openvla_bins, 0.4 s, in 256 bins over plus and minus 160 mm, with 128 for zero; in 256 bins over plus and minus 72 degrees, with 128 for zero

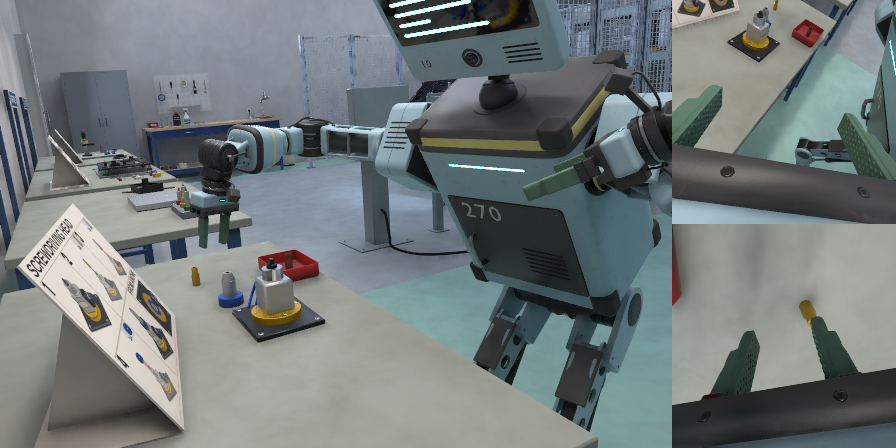R -298 41 1274, -12 96 25, -60 14 -79, 50. L 296 -62 728, -64 31 70, 63 -31 71, 110. Base. Camera 432, -7 -97 -24

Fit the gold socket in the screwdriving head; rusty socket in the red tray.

96 144 124 126 150 117 115 128 128 128 128 128 128 255 128 128 128
